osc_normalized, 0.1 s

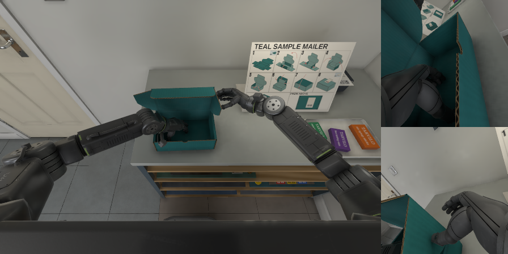R 562 -111 150, -5 93 -37, 100 5 -3, 52, tips 11 7 104, 17 71 106, 3 71 105, -10 72 102, -23 73 92. L 482 54 14, 1 -1 -100, -56 83 -1, 70, tips 13 4 104, 18 -81 105, 4 -78 104, -11 -81 102, -23 -81 89. Base. Head 0 57. Camera 120 -1 647, 54 0 -84, 0 -100 0

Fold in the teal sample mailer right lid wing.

[0.002, 0.050, 0.005, 0.000, 0.000, 0.000, -0.03, 0.000, 0.041, -0.003, 0.000, -0.009, 0.000, 0.000, 0.000, 0.000, 0.000, -0.009, 0.000, -0.001, -0.007, 0.000, 0.000, 0.000, 0.000, 0.000, 0.000, 0.000, -0.78, 0.000, 0.000, 0.000, 0.000, 0.000, 0.000, 0.000, 0.000, 0.000, 0.000, 0.000, 0.000, 0.000, 0.000, 0.000, 0.000, 0.000, 0.000, 0.000, 0.000]
